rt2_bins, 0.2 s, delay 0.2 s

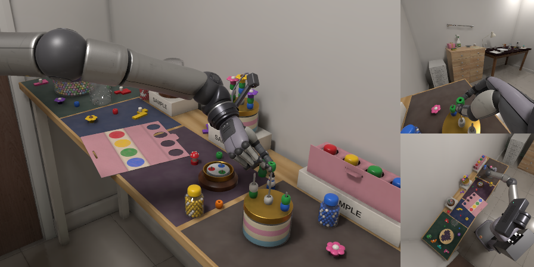R 621 -482 170, 64 -40 -66, -53 -85 0, 5, tips 13 26 105, 13 51 105, 5 37 55, -8 35 49. Base. Camera 257 -1094 609, 30 83 -47, 94 -34 1

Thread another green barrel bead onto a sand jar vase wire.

0 128 128 116 128 128 128 255 128 128 128 128 128 128 128 128 128 128 128 128 128 128 128
